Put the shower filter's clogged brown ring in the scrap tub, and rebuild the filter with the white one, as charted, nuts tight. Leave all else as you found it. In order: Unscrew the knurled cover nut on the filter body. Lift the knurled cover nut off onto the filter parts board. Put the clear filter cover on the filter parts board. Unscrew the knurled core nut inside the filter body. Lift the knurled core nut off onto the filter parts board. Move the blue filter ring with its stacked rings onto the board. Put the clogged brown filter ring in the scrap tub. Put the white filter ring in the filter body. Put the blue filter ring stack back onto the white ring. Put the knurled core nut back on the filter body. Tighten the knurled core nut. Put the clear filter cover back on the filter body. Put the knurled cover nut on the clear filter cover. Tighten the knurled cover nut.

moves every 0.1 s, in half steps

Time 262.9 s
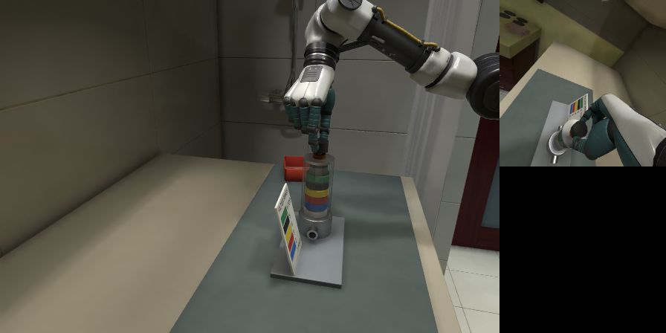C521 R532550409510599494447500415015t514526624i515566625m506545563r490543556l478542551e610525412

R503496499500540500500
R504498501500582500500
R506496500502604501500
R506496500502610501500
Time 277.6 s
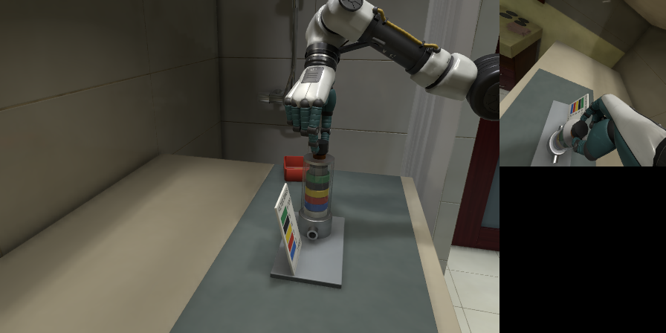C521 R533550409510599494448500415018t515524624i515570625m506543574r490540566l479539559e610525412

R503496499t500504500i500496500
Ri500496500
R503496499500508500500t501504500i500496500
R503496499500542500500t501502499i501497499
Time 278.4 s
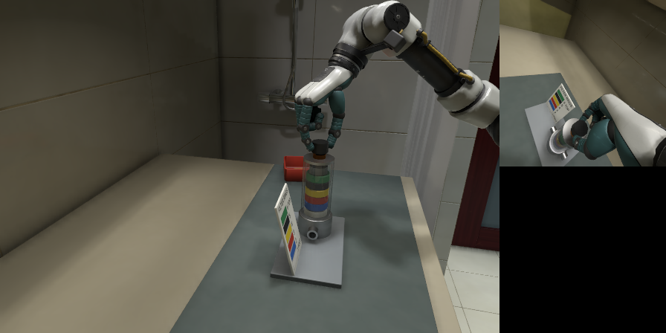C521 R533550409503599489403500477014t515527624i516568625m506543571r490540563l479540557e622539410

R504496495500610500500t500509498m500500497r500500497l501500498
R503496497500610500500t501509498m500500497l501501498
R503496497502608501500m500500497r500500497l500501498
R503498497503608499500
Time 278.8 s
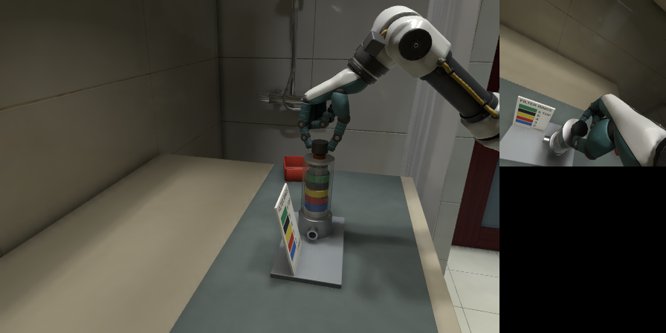C521 R533550409493599489416500554014t515527624i516567625m506543568r491540560l479540554e623546392

R504498495501610498500m500500497r500500497l500500498
R504498495501614498500
R502496494501616498500m500500497r499501498l500501498
R502496494501614498500
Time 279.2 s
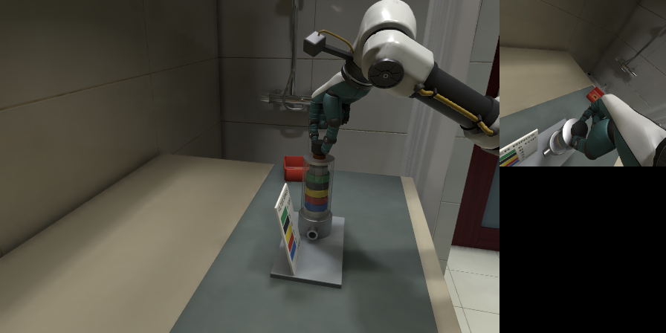C521 R533551409488599497483501599014t515527624i516567625m506544565r490540557l479541552e616540377

R501496496501610498500
R501496496501588498500m500501499r500502499l500501499
R503496497503546499500
hold
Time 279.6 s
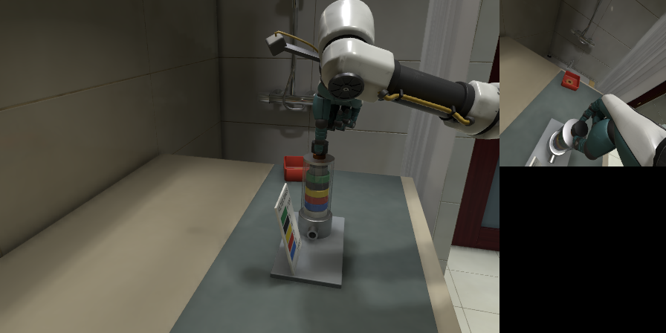C521 R533551409489599505533499594014t514527624i516567625m506544563r490542556l478542551e606527375

hold
hold
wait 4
Rt501505499i501495499
R503496499498492499500t500501500i500499500
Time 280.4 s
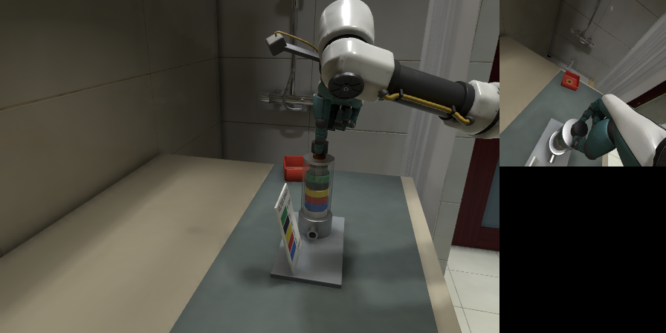C521 R533551409489599504533500595014t515526624i516567625m506544563r490542556l478542551e606527375

R503496499498456499500t500498500i500502500
R503496499499416502500t500496500i500504500
R504496499499394502500
R504496501500386500500i500503500m500500501
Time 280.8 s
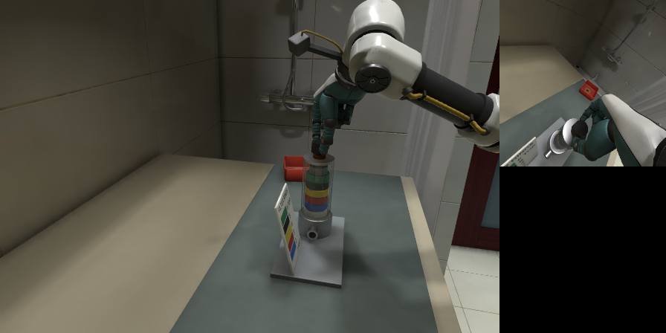C521 R533550409488599497482501598020t515523624i516570625m506544563r490542556l478542551e615538376

R502496501502386501500t500498500m500499505r500498503l500500503
R500496500502388501500m500498507r500498506l501498505
R498496499500388500500i499501500m500499507r500498505l501496504
R498496499500388500500m500500506l501498504
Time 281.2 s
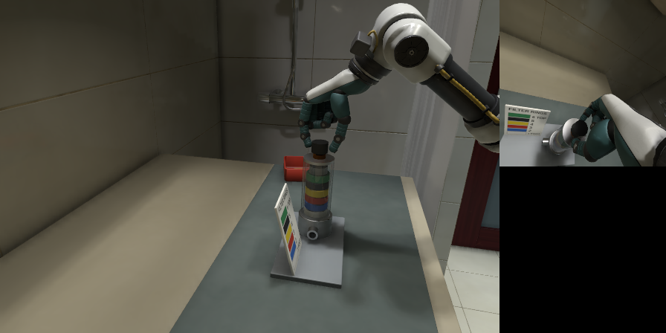C521 R533550409494599490416500553021t515521624i516572625m506543570r490540561l479540555e622546389

R501496498500390500500m500501504r500500502l500500502
R501496496498390499500m500500502r500500502l500500503
R501496496498390499500m500501502r500500502
R501496498498388499500m500500501r500500502
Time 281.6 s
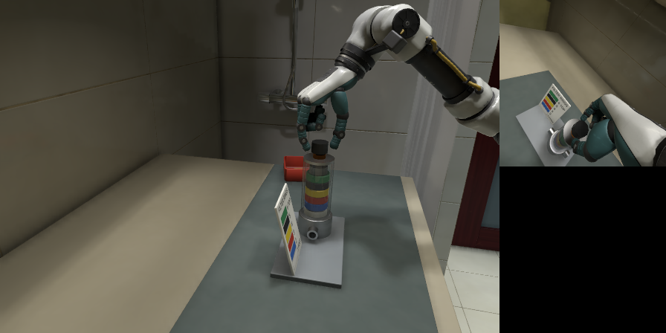C521 R533551409503599490403501476022t515521624i515573625m506543573r490540563l479539558e622541408

R501496498498390499500r500500502l500500501
R501494498498394499500r500500502
R501494498497418501500
R501494496497458501500
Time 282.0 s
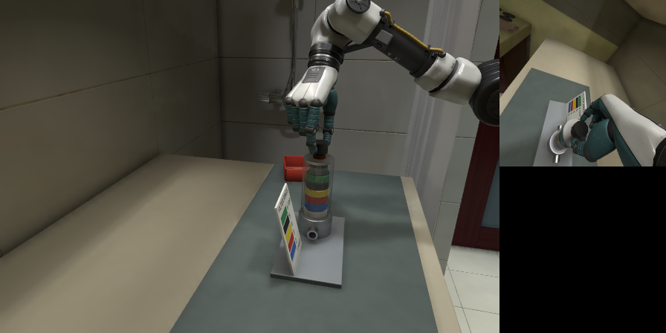C521 R532550409510599493444500417022t515521624i515573625m506543574r490540566l478539559e611527412

R505496497
hold
hold
hold
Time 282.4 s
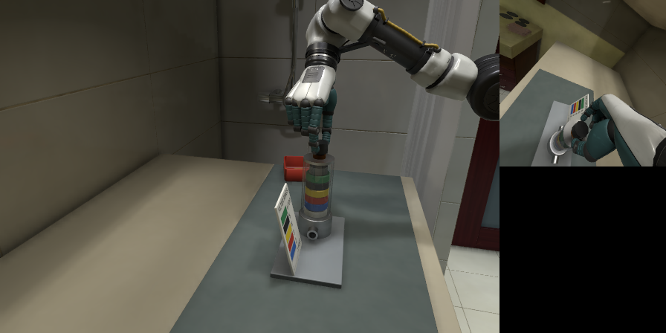C521 R533550409510599494448500415022t515521624i515573625m506543574r490540566l478539559e610526412

Rt500504500i500495500
hold
Ri500495500
R503496499t500503500i500495500
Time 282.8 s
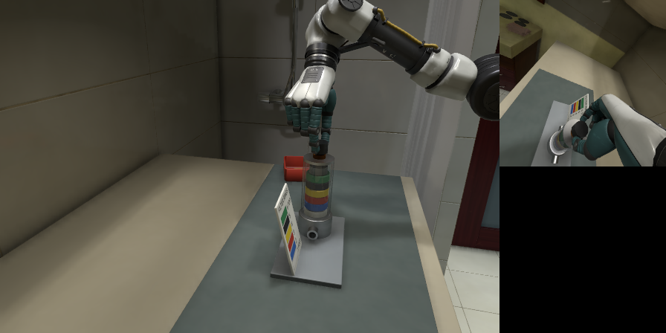C521 R533550409510599494448500415017t515524624i515569626m506543574r490540566l478539559e610525412

Rt500503500i500495500
R503496499500508500500t500499500i500499499
R503498499502542501500t500503500i501495499
R504498499502578501500t500507498i501491497m500500497r500500498l501500498
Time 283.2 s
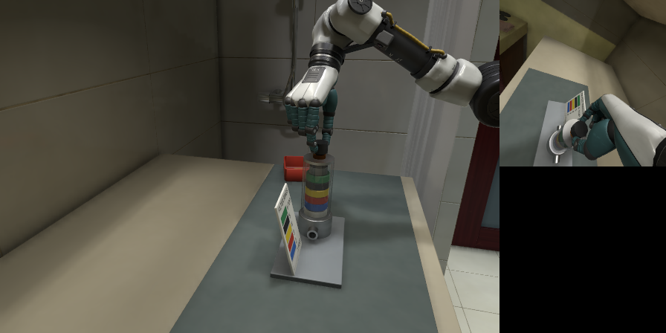C521 R532551409509599492432500427015t515525624i515567625m506543574r490540566l478539559e613529413

R506496500500598500500t501511497i502488497r500500497
R506496500500608500500t501509498i501489497m500500497l501500497
R505496497500612500500t502509498i502488497m500500497r500500497
R505496497500610500500i501488497m500500497r500500497l501500497
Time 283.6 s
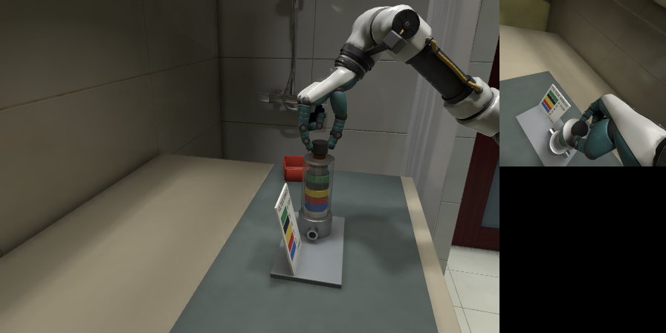C521 R533550409501599488400500496013t515527624i516567625m506543570r490540562l479539556e623542407

R505496497500610500500m500500497
R506496496503610499500m500500497r500500497l500500498
R506496496503610499500m500500497r500500497l500500498
R504496495501612498500
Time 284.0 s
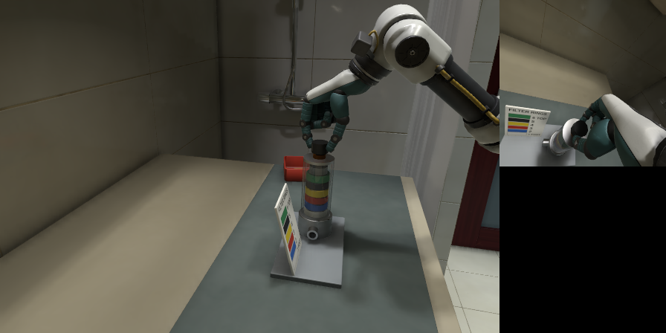C521 R533551409491599491428500569013t516527624i515566625m507543566r491540559l479539554e623546387

R504496495501614498500m500500497r500501498l500501498
R504496495501614498500
R502496494501614498500
R502496494501610498500t500509498m500501499r499501499l500501499
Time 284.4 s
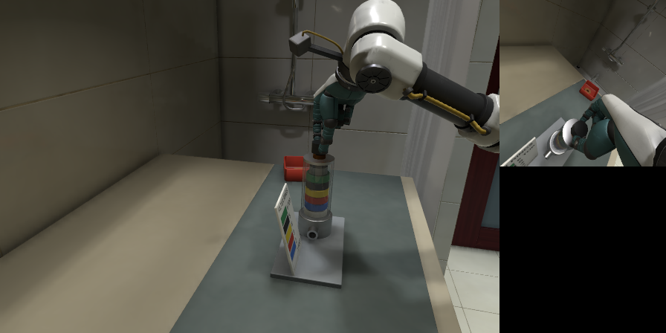C521 R533551409488599499502501600013t515527624i515566625m507543564r491540557l479540552e613536376

R504496495503590499500
R504494495503548499500
R503494497500514500500m500501499r500502499l500501499
hold
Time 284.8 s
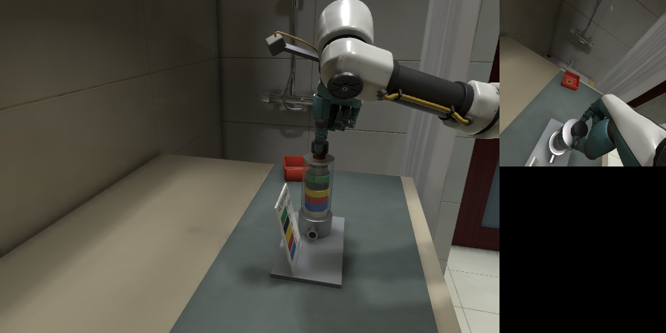C521 R533551409489599504533500594014t515526624i515566625m507545563r490542556l478542551e606527375

hold
R503496497
Rt501508499i501491498
Rt500503499i500497499
R503496497500496500500t500499500i500501500
R503496497500460500500t500497500i500503500
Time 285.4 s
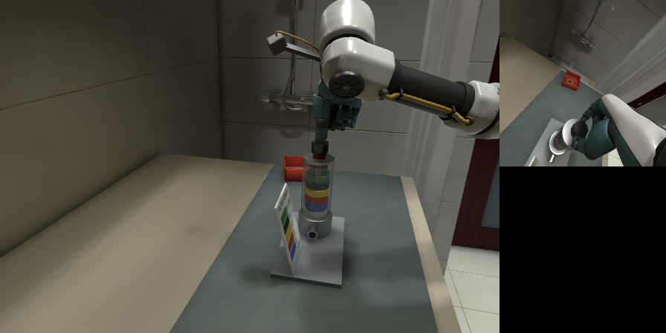C521 R533550409489599503529500596016t515525624i515567625m507545562r490543556l478542551e606527375

R503496499500418500500t500495500i500504500
R504496501500394500500t500496500
R501496503500388500500t500498500
R499498502500388500500i500501500m500500501r500499501l500500501
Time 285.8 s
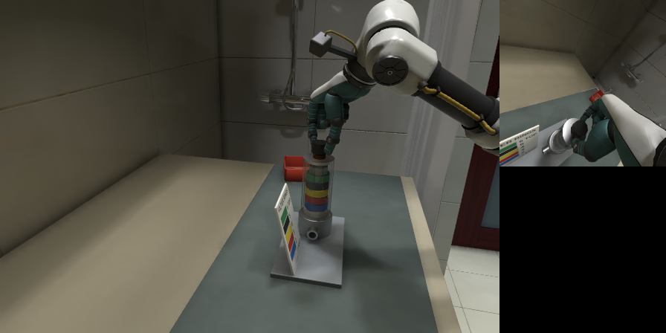C521 R533550409490599494454501589021t515522624i515571625m507545562r490543556l478542551e617540378

R499498502499386502500i500502500m500499505r500498504l500498504
R500496500499388502500t500499500m500498507r500499504l500499503
R501496498500388500500m500499508r500499507l501498505
R501496498500392500500m500500506l500500503
